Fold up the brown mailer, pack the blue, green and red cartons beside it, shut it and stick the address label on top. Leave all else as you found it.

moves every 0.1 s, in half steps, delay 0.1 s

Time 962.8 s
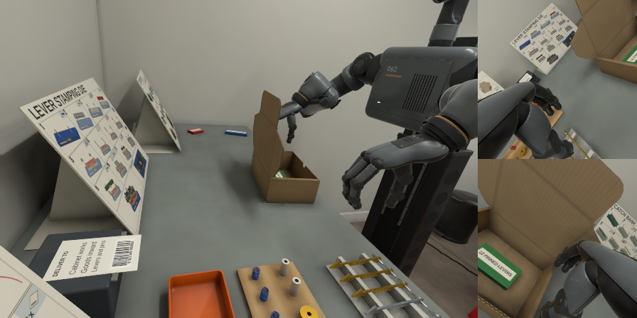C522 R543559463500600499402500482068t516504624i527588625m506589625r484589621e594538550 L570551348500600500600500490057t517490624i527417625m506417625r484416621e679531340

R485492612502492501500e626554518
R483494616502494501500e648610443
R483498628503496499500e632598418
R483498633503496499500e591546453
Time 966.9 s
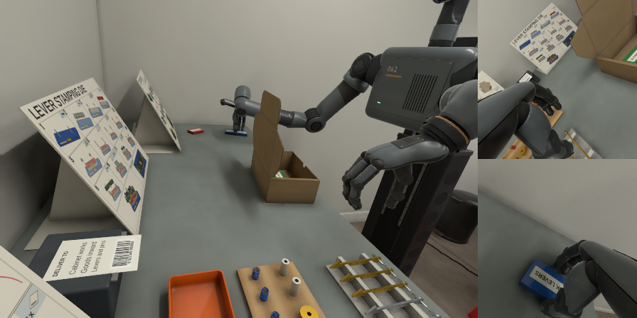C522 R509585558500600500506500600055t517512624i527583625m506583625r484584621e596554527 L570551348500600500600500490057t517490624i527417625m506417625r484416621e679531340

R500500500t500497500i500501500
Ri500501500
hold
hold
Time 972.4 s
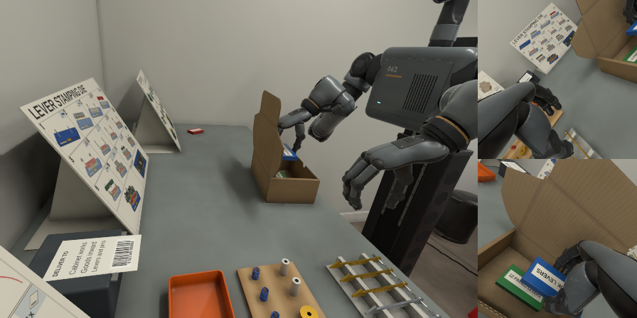C522 R547562430500600500401500487045t517515623i526577625m506577624r485578621e599559507 L570551348500600500600500490057t517490624i527417625m506417625r484416621e679531340

R499514476e494496489
R500504494
R500500500
hold
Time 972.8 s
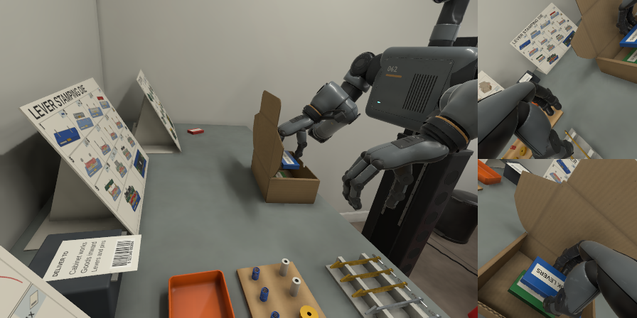C522 R547564427500600500401500486045t517515623i526577625m506577624r485578621e598559505 L570551348500600500600500490057t517490624i527417625m506417625r484416621e679531340

hold
R499502502
R499518502
R499538502
R500558500
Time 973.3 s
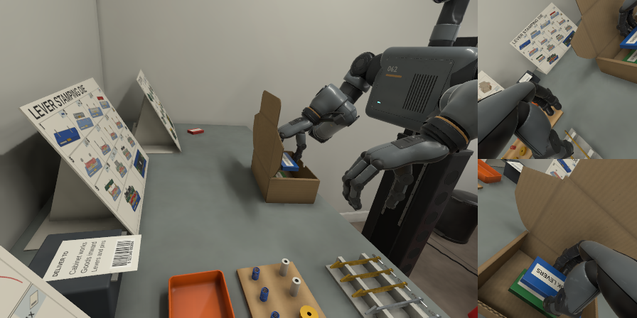C522 R547568427500600500401500487045t517515623i526577625m506577624r485578621e600559507 L570551348500600500600500490057t517490624i527417625m506417625r484416621e679531340

R500566500
R502556501
R502538501
R500518500
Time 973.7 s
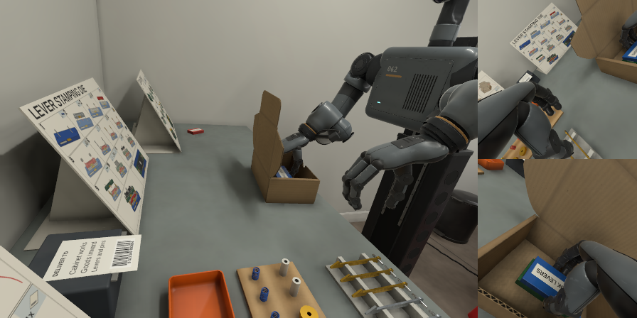C522 R547580427500600499401500487045t516515623i526577625m506577624r485577621e603560510 L570551348500600500600500490057t517490624i527417625m506417625r484416621e679531340

hold
hold
hold
R498500499500500500500
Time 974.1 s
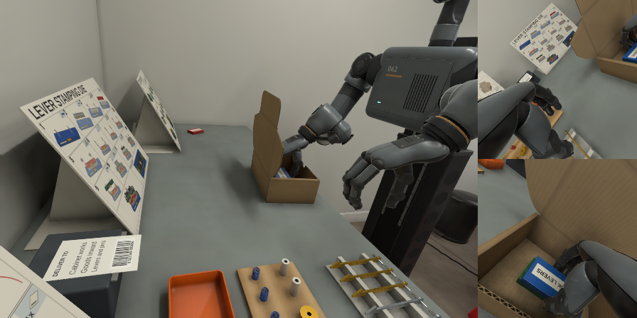C522 R547580427499600499401499487045t516515623i526577625m506577624r485577621e603560510 L570551348500600500600500490057t517490624i527417625m506417625r484416621e679531340

hold
hold
hold
R500500500
hold
hold
Rt502517498
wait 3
R500500500
hold
R500502500t501510499i500495500m500497500r500499500
R502504501t500502500i500499500m500499500r500499500
R501506503503502499500t500499500i500501500m500501500r500501500
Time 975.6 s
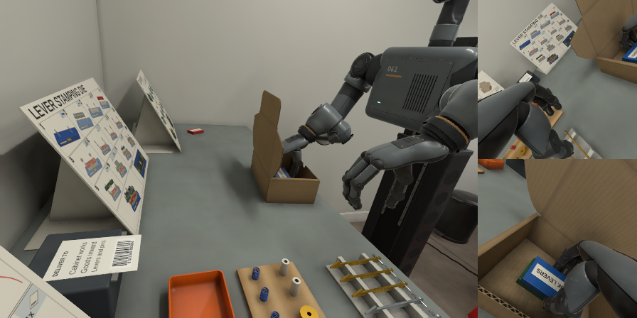C522 R547580427499600499401499486046t516515624i526577625m506577625r485578621e604560510 L570551348500600500600500490057t517490624i527417625m506417625r484416621e679531340

Rt500498500i500501500m500502500r500502500
R500506500t500498500i500502500m500502500r500502500
Rt500498500i500503500m500503500r500503500
Rt500494500i501508500m500507500r499507500
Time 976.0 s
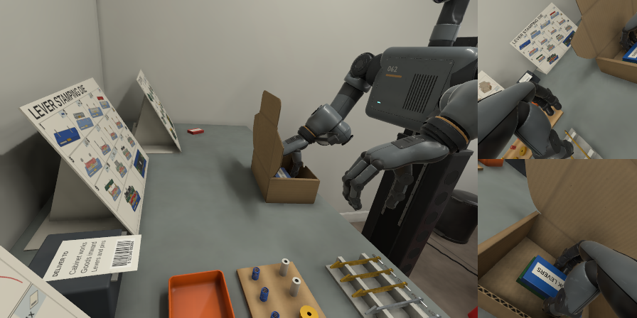C522 R547581427500600500401500487050t516513624i526579625m506580625r484580621e604561510 L570551348500600500600500490057t517490624i527417625m506417625r484416621e679531340

Rt500494500i501508500m500507500r499507500
hold
Ri500502500
R500498500
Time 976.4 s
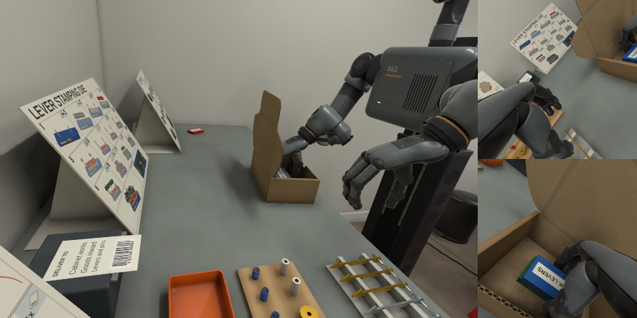C522 R547581427500600500401500487064t516507624i527587625m506587625r484587621e604561510 L570551348500600500600500490057t517490624i527417625m506417625r484416621e679531340

R500496500
R500490500
R500476500
R500454504
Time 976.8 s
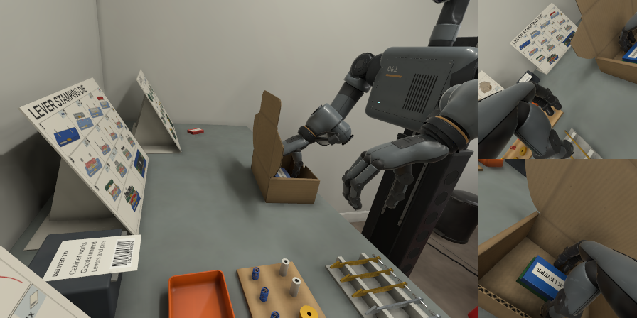C522 R547579427500600500401500487064t516506624i527587625m506587625r484587621e603560509 L570551348500600500600500490057t517490624i527417625m506417625r484416621e679531340

R502424516
R501412537500498500500
R492430570500494500500
R484458603500490500500e508494574
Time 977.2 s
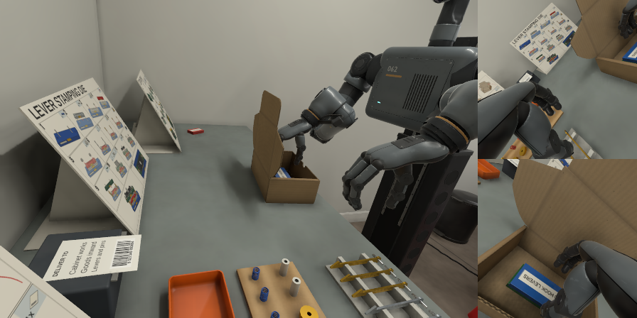C522 R547564432500600500401500486064t516506624i527587625m506587625r484587621e601560511 L570551348500600500600500490057t517490624i527417625m506417625r484416621e679531340

R476478624500488500500
R471488630500486500500
R470492630502486501500
R470492630502486501500
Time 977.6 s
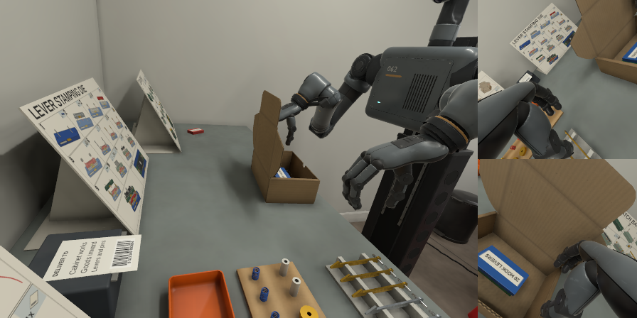C522 R542559459500600499403500477064t516506624i527587625m506587625r484587621e609557532 L570551348500600500600500490057t517490624i527417625m506417625r484416621e679531340

R472492629502486501500
R471492630500486500500
R469492632500486500500
R467492631502486501500
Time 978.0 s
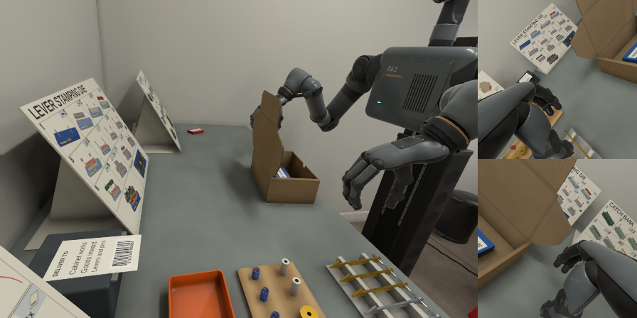C522 R535558486500600499406500466064t516506624i527587625m506587625r484587621e620553546 L570551348500600500600500490057t517490624i527417625m506417625r484416621e679531340

R464492623502490501500
R449492611500502500500
R421492588500524500500
R398492566500540500500
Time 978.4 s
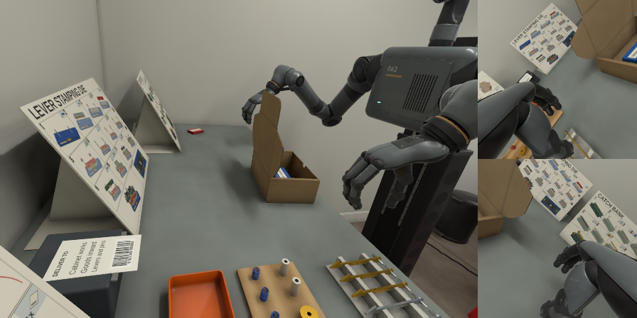C522 R525556511500600499407500464064t516506624i527587625m506587625r484587621e619549551 L570551348500600500600500490057t517490624i527417625m506417625r484416621e679531340

R387494555502550501500
R381496553502556501500
R379498552502558501500
R380502550501556503500
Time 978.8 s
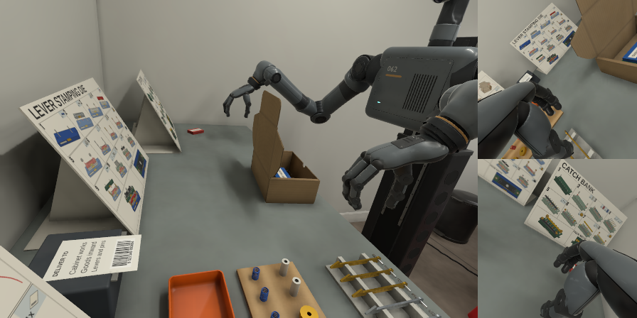C522 R501555524501600499400501500064t516506624i527587625m506587625r484587621e600545546 L570551348500600500600500490057t517490624i527417625m506417625r484416621e679531340

R382512551501556503500
R387524549501554503500
R388536547501554503500
R394546543501550503500
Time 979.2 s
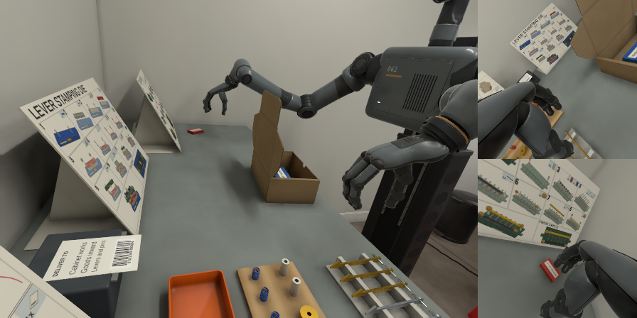C522 R476559535501600499408501539064t516506624i527587625m506587625r484587621e581538536 L570551348500600500600500490057t517490624i527417625m506417625r484416621e679531340

R407554537503544503500
R429562529503534503500e438448449
R462572515503520503500e468472466
R489568506
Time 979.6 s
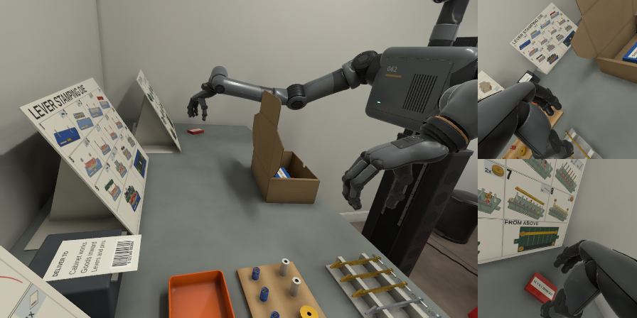C522 R458571543501600499423502563064t516506624i527587625m506587625r484587621e567527525 L570551348500600500600500490057t517490624i527417625m506417625r484416621e679531340

R498552499
R501532498
R501514498
hold
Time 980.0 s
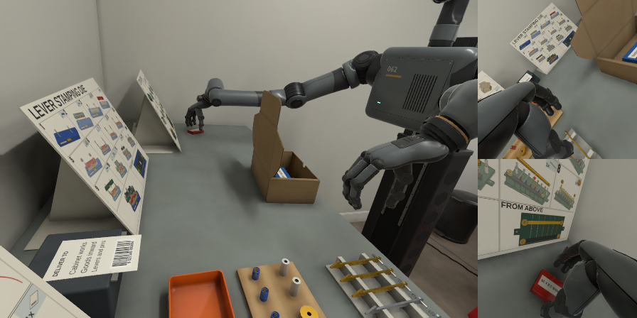C522 R458581543500600500424500565064t516506624i527587625m506587625r484587621e568529523 L570551348500600500600500490057t517490624i527417625m506417625r484416621e679531340

hold
R500500500
hold
R498502499t501504500i500496500m500495500r500496500
R499504502r500495500
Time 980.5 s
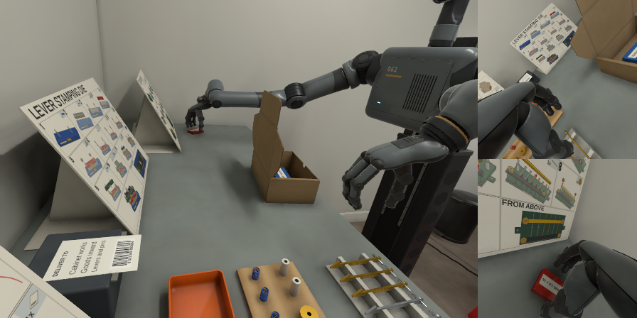C522 R458581543500600500424500564063t516507624i527587625m506586625r484586621e567528523 L570551348500600500600500490057t517490624i527417625m506417625r484416621e679531340

R500508504t500504500i500496500m500495500r500495500
R500510506t500501500i500499500m500499500
R500510506500502500500t500506500i500497500m500498500
R499510504t500500499i500499500m500499500
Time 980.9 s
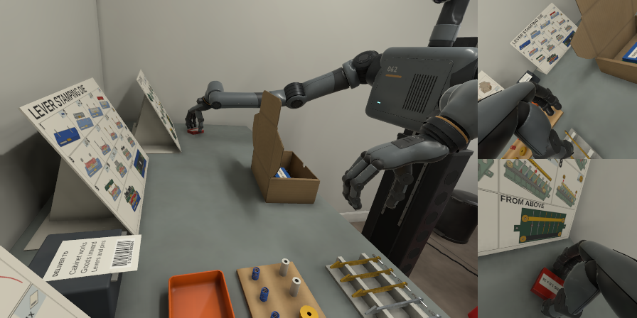C522 R458583544500600500424500565055t517511624i527583625m506582625r484582621e567528523 L570551348500600500600500490057t517490624i527417625m506417625r484416621e679531340

R500512500t500506500i500496500m500497500
R501510498t500499500i500499500m500500499
R500512500m500501500
R500512500m500501500
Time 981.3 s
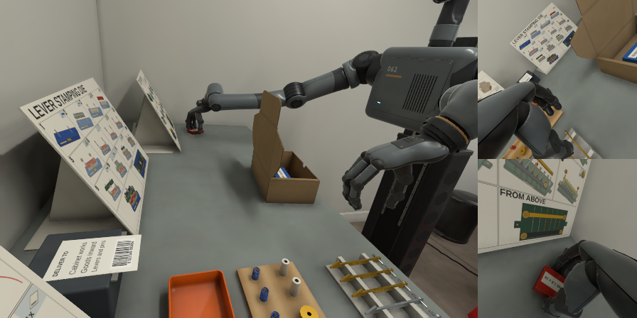C522 R458585544500600500424500565051t517513624i527580625m506581624r484582621e566528521 L570551348500600500600500490057t517490624i527417625m506417625r484416621e679531340

R500500500
hold
hold
hold
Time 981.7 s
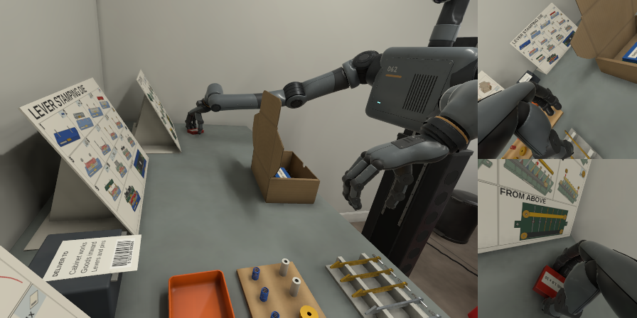C522 R458585544500600500424500565052t517512624i527581625m506581624r484582621e566528521 L570551348500600500600500490057t517490624i527417625m506417625r484416621e679531340

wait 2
Rt500502500i500498500m500498500r500498500
Rt500508500i499492500m500492500r501492500
Ri499492500m500492500r501491500
Ri500498500m500499500r500495500
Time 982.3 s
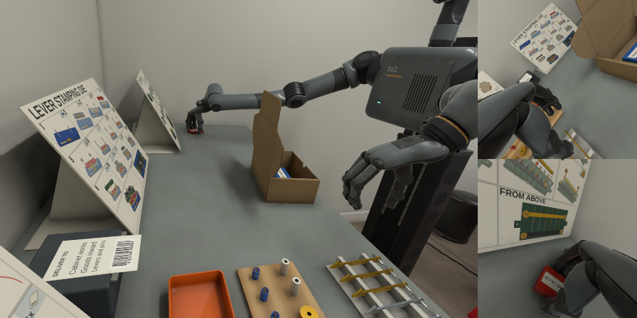C522 R458585544500600500424500565043t517516624i526575625m506575625r485575621e566528521 L570551348500600500600500490057t517490624i527417625m506417625r484416621e679531340

Rt501512498i500496499m500499499r500497500
Rt501517497i500493498m500498499
hold
Rt501516497i499490498m500495499r500497499
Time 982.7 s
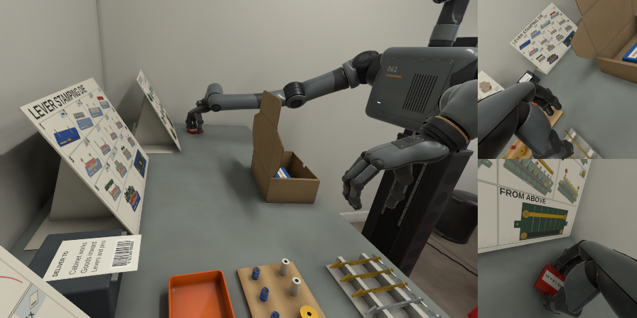C522 R458585544500600500424500565041t517518623i526575624m506576624r485575621e566528521 L570551348500600500600500490057t517490624i527417625m506417625r484416621e679531340

hold
hold
R500480500
R501458498
R503424499500498500500
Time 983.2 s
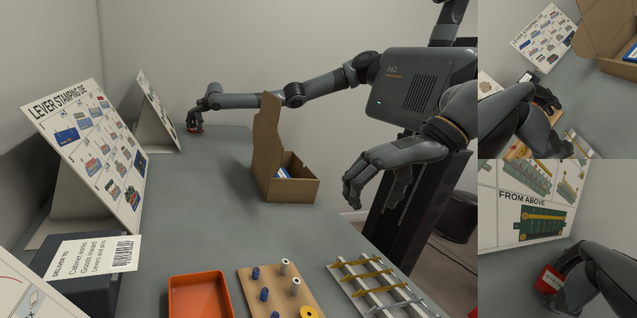C522 R458581544500600500424500565040t517518623i526575624m506575624r485575621e567528523 L570551348500600500600500490057t517490624i527417625m506417625r484416621e679531340

R508402495501494498500
R533412481501482498500
R562438462500468500500e559554546
R590460449500454500500e581568552
